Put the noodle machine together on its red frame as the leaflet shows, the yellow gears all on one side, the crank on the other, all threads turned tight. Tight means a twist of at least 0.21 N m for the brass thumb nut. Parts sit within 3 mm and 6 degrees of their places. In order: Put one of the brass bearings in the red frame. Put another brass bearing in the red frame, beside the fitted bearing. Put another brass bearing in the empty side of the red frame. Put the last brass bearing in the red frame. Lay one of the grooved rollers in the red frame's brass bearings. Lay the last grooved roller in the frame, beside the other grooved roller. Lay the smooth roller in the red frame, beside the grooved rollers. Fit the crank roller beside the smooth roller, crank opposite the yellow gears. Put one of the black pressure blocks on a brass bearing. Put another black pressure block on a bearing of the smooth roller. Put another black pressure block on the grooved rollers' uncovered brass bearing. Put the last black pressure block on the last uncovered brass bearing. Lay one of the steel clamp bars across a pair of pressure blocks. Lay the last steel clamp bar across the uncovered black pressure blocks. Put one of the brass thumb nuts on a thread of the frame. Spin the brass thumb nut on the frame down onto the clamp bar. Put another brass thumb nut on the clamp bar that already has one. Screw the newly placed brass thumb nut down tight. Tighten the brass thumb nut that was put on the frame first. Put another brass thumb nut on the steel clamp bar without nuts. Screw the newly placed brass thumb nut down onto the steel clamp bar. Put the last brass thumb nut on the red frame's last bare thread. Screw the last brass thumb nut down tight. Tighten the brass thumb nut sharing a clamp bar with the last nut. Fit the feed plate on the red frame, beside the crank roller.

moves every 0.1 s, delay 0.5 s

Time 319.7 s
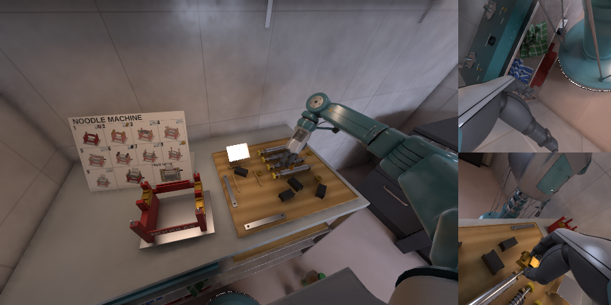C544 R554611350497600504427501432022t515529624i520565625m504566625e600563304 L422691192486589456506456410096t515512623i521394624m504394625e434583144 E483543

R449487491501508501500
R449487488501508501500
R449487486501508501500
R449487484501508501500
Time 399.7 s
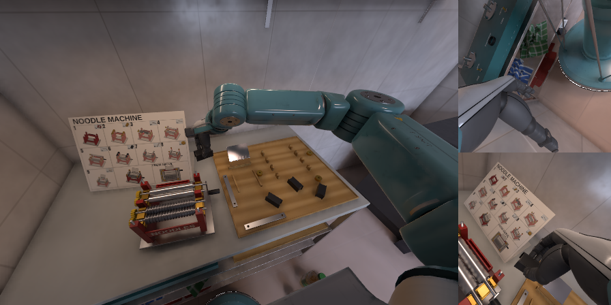C544 R475586339486599492451500587022t515529624i520565625m504566624e567545320 L422691192486589456506457410096t515512623i521394624m504394625e434583144 E483543

R468508466501471500500
R469508466501471500500
R471508465502472500500
R473509465502473500500
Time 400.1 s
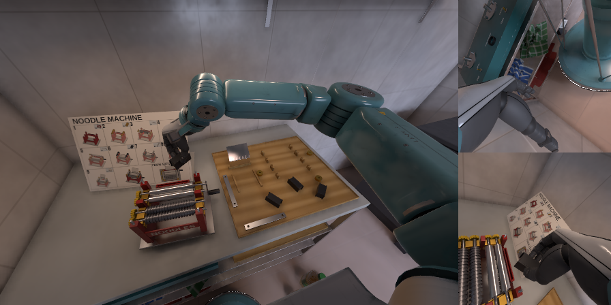C544 R459583327493599489419500559022t515529624i520565625m504566624e556542320 L422690192486589456506456410096t515512623i521394624m504394625e434582144 E483543

R476512469501476500500
R481515475501481500500e476509491
R489517484501488501500e486508494
R495518492500494501500
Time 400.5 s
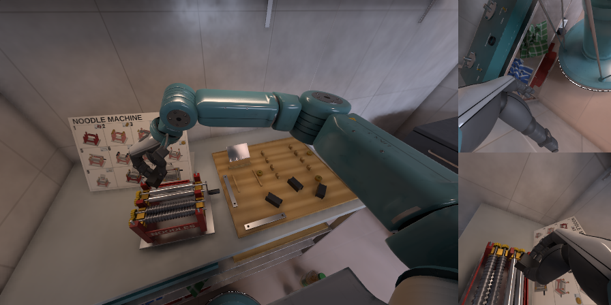C544 R446586312498599489402500520022t515529624i520565625m504566624e543546319 L422690192486589456506456410096t515512623i521394624m504394625e434583144 E483543

R498515497500498500500
R499509499
R500504500
hold
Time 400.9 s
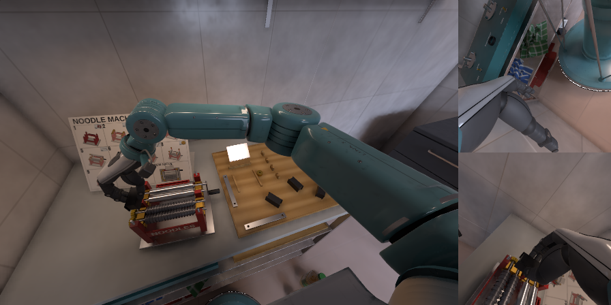C544 R436591299502600491401501485022t515529624i520565625m504566624e529550315 L422690192486589456506456410096t515512623i521394624m504394625e434582144 E483543

Rt501521493i500487496m500493498
hold
hold
R500499499502501502500
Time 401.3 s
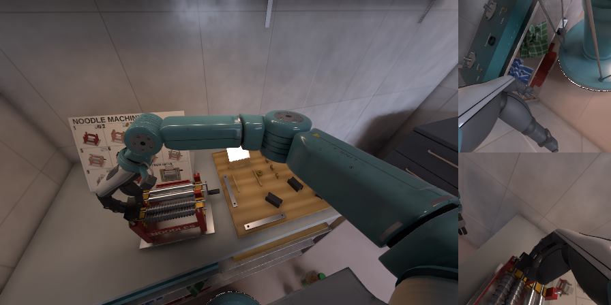C544 R434598297502600491402500479022t515529624i520565625m504566624e527553314 L422691192486589456506457410096t515512623i521394624m504394625e434583144 E483543

R500499498503502503500
R501502499503501502500
R500505500
R500505500
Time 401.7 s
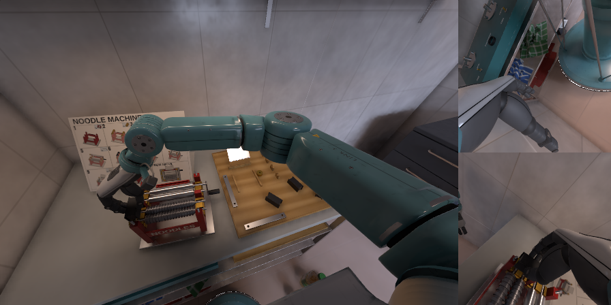C544 R434598297502600491402500479022t514529624i521565625m504566625e528554314 L422691192486589456506457410096t515512623i521394624m504394625e434583144 E483543

R500504499
R500502498
R500501498499500500500
R500501499498500500500
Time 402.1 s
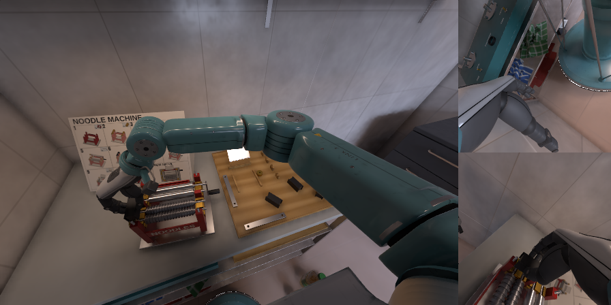C544 R434598296499600495402498481022t514529624i521565625m504566625e529553315 L422691192486589456506457410096t515512623i521394624m504394625e434583144 E483543

R500503501496500499500
R500505502492500498500
R499506503490500498500
R499508503494500500500
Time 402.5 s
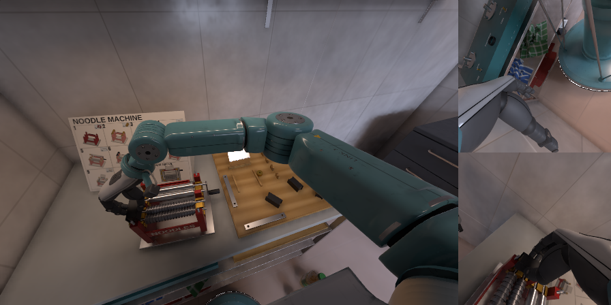C544 R434600296499600495402498481022t514529624i521565625m504566625e529554315 L422691192486589456506457410096t515512623i521394624m504394625e434583144 E483543

R499510501498500501500
R499510501499500501500
R499510501
R499506500
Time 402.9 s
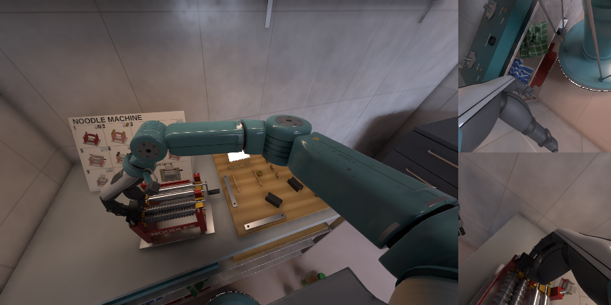C544 R434601296500599488402498481022t514529624i521565625m504566625e529556314 L422691192486589456506457410096t515512623i521394624m504394625e434583144 E483543

hold
hold
Rt501511497i500494498m500496498
Rt500501500i500500501m500499500
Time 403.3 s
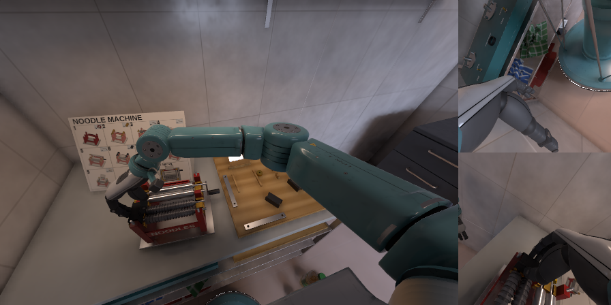C544 R434605297500598482402497481022t514529624i521565625m504566625e528560313 L422691192486589456506457410096t515512623i521394624m504394625e434583144 E483543

Rt500499500i500501500m500501500
Rt500499500i500502500m500502500
Rt500499500i500502500m500503500
Rt500498500i500503500m500503500
Rt500494500i500505500m500505500
Rt501494500
Rt501497500i500503500
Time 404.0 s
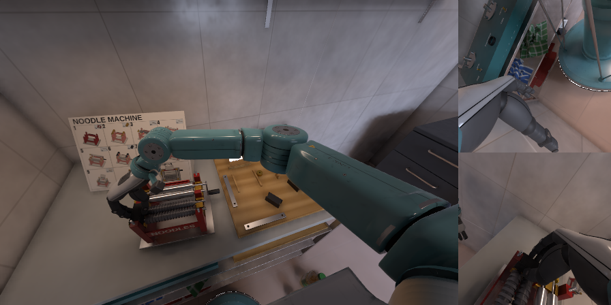C544 R434606297500598482402497481024t515527624i521566625m504566625e528561313 L422691192486589456506457410096t515512623i521394624m504394625e434583144 E483543

Ri500502500m501501501
R500499500
R500497501
R501492502
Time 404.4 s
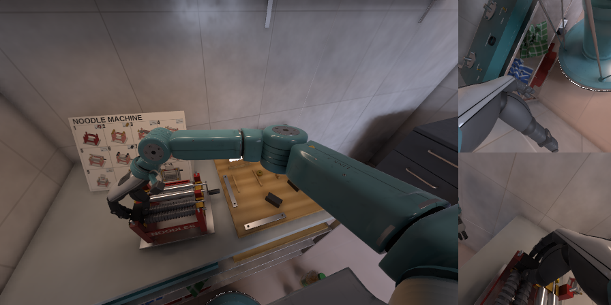C544 R434606297500598482402497481031t514524624i521570625m504570625e528561313 L422691192486589456506457410096t515512623i521394624m504394625e434583144 E483543

R504486504501499500500
R511482508501496500500t500499500m500501500
R520482514502493500500e516489508
R531485519502490501500e524491510
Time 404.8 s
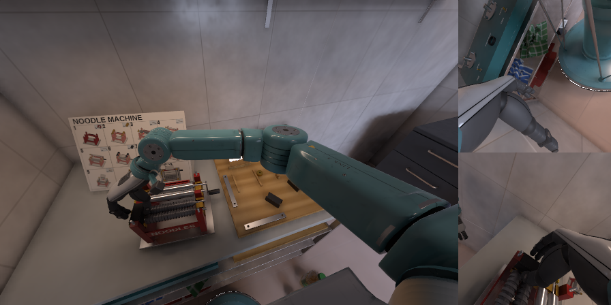C544 R434606297500598482402497481038t515520624i521573625m504573625e528561313 L422691192486589456506457410096t515512623i521394624m504394625e434583144 E483543

R541490522503488501500
R548496523503486500500
R551501522503486500500
R552504520503486500500
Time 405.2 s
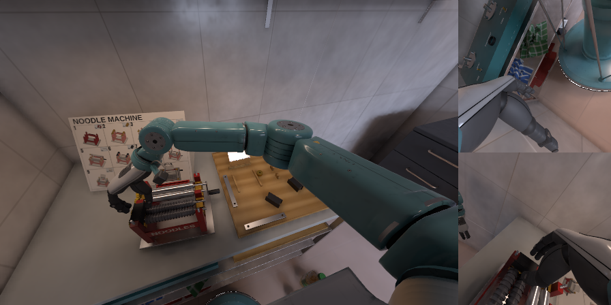C544 R437600299501599483403497477038t515520624i521573625m504573626e530559314 L422691192486589456506457410096t515512623i521394624m504394625e434583144 E483543

R553505519503487500500
R553506517503487500500e539501499
R553508516502488500500e540501497
R554510514502489501500e540503494
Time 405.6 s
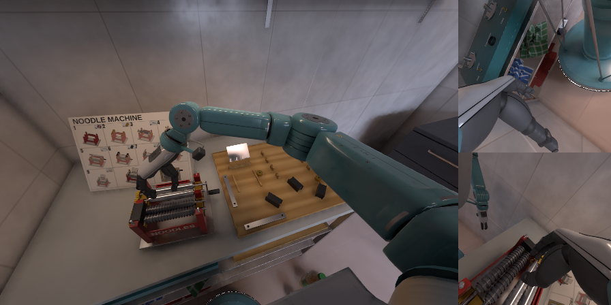C544 R455596309502599488409497460039t515520624i521573625m504574626e543557318 L422690192486589456506457410096t515512623i521394624m504394625e434583144 E483543

R554513512502490501500e540505492
R554514510502491500500e539504489
R554516507501492500500e538504487
R553516506501492500500e537502485
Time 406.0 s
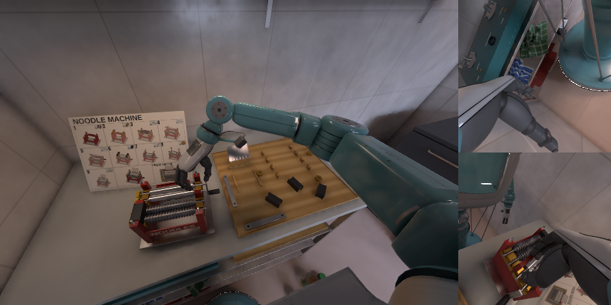C544 R475598316502600493417498445039t515520624i521573625m504574626e560559319 L422691192486589456506457410096t515512623i521394624m504394625e434583144 E483544

R553518505501493500500
R553519503501494500500
R552521501501495500500
R548521500501496500500
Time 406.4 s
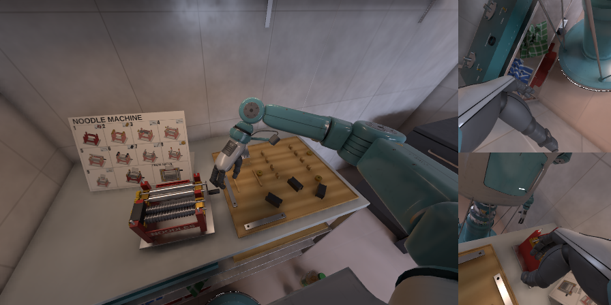C544 R498603322501600497426499433039t515520624i521573625m504574626e578560315 L422690192486589456506457410096t515512623i521394624m504394625e434583144 E483544

R542521499501497500500
R532519499500498500500
R520514499500498500500
R510508499
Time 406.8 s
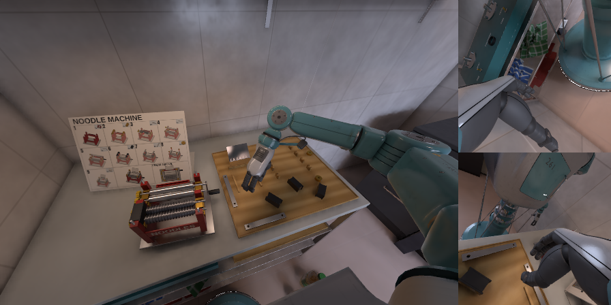C544 R524612324500600499434499425039t515520624i521573625m504574626e594562308 L422691192486589456506457410096t515512623i521394624m504394625e434583144 E483543

R504503500
hold
hold
hold
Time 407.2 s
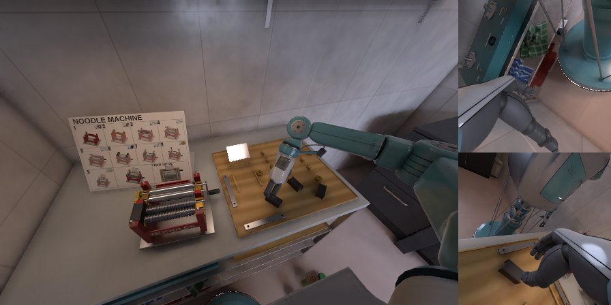C544 R540620324499600500437499422039t515520624i521573625m504574626e604562300 L422691192486589456506457410096t515512623i521394624m504394625e434583144 E483543

R499504500
R499509500
R500517500500500499500
R500522500e497504501
R499522500
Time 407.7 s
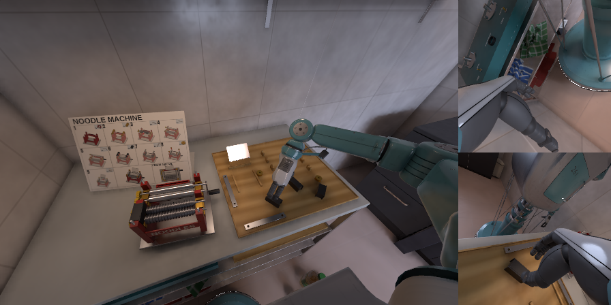C544 R542621323499600500438499422039t515520624i521573625m504574626e606562299 L422691192486589456506457410096t515512623i521394624m504394625e434583144 E483543

R500519500
R500514499
R500508500
hold
